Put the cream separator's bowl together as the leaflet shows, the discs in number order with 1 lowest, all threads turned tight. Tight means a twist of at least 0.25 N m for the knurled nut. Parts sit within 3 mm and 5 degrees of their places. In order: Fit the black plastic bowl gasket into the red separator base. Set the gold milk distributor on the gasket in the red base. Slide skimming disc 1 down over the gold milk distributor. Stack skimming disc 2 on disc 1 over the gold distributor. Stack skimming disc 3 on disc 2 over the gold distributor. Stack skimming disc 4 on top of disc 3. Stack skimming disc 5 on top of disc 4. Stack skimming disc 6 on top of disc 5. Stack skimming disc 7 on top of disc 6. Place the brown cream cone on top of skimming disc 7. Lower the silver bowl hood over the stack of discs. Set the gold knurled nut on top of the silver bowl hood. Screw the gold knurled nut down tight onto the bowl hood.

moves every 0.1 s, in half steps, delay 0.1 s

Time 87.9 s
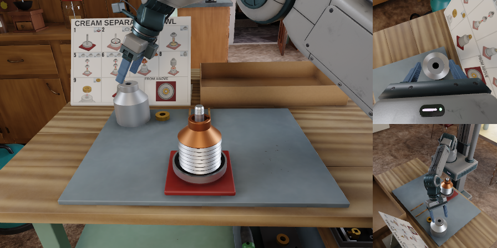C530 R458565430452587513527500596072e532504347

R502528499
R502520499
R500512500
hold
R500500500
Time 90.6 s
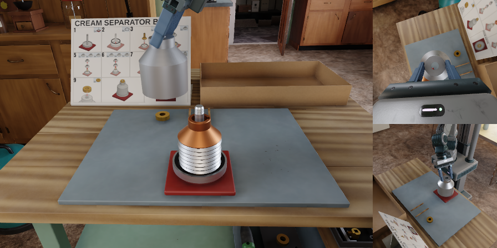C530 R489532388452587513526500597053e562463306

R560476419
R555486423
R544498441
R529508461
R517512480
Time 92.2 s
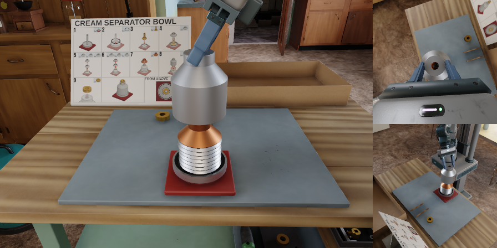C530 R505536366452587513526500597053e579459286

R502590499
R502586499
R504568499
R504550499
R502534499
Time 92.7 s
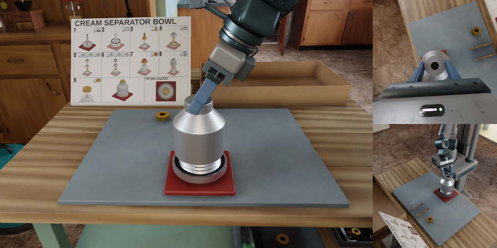C530 R505558366452587513526500597053e573460293

R502526499
R501520497
R502512499
R499506498
R499502498500500500519
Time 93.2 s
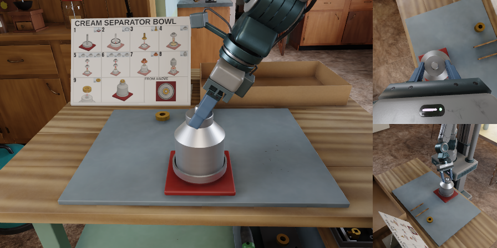C530 R505564366452587513526500597053e570460297

hold
hold
hold
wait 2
R499478503
R497456509
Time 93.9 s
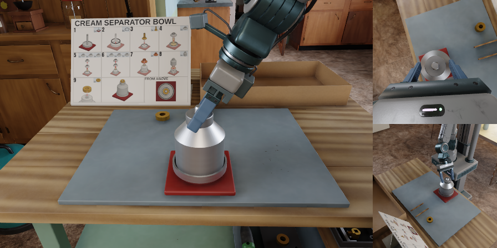C530 R505564365452587513526500597072e570460297

R489444531499494496500
R479448557497488490500
R469474580495482485500e440520560
R466504589496480482488
R462528590498476480500
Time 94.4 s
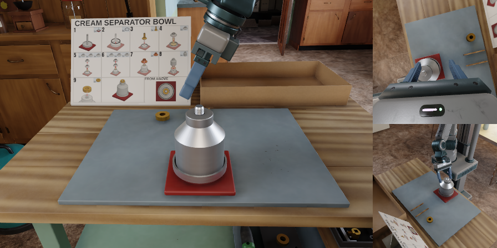C530 R500553378458590507516500599072e565462302

R466540589499474477500
R467548585501472477500
R468552582501472477500
R468556582503472476500
R470560581503472478500
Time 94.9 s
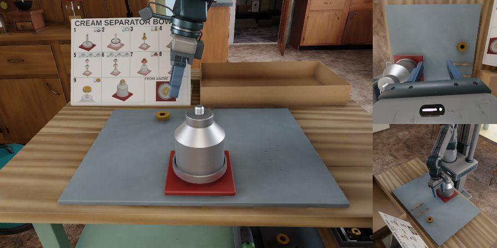C530 R491565401478597498492501600060e544477326

R469562578506474479500
R470564577506476479500
R471564573506478481500
R476564567506482485500
R481552552504488492500
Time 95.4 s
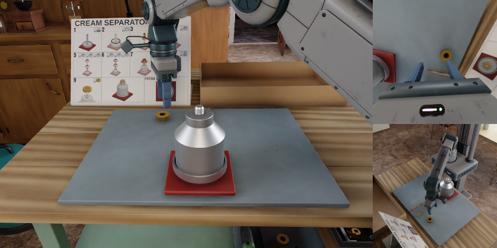C530 R483582421498600498470501595060e529504345

R487536536503496497500
R492522521
R495514510
hold
hold
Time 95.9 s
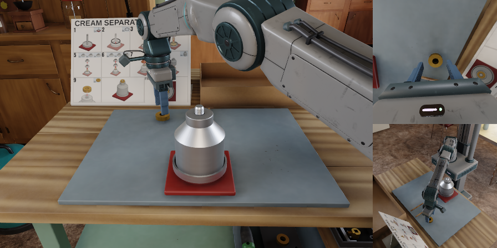C530 R481590428500600500467500594060e526521353

R500498500
hold
hold
R500514500
R501526502
R500530500
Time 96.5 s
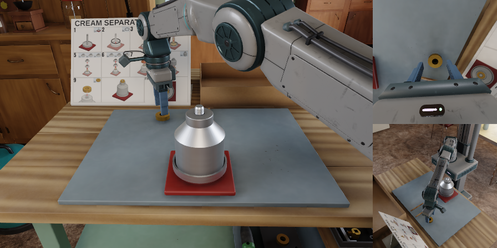C530 R481591428500600500467500594060e526522353

R500524500
R500518500
R500514500
hold
hold
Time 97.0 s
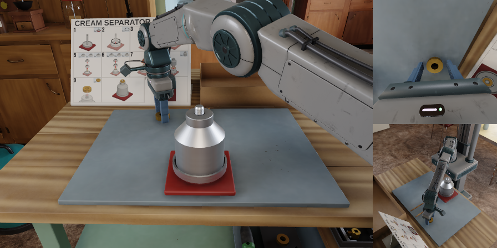C530 R481597428500600500467500594060e525524354

R500500500500498500469
hold
hold
hold
hold
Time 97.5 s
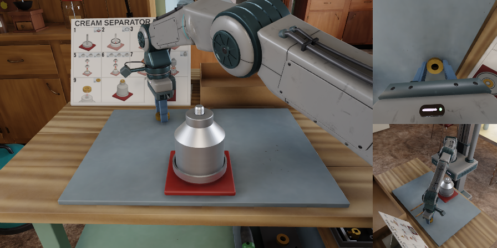C530 R480597428500600500466500594041e525524354

hold
R504474494
R507450483500496500500
R514428460500466500500
R521426441500434500500
R524430431498414501500
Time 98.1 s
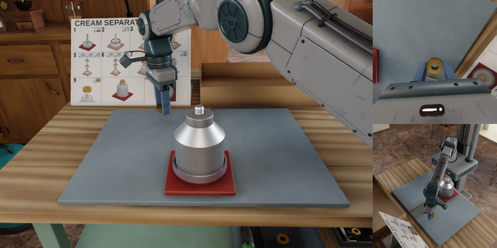C530 R483587423500600500451500587041e527514350

R526440432498404501500
R526450439498400501500
R527454441499400498500
R528458443499400498500
R526462445498400501500
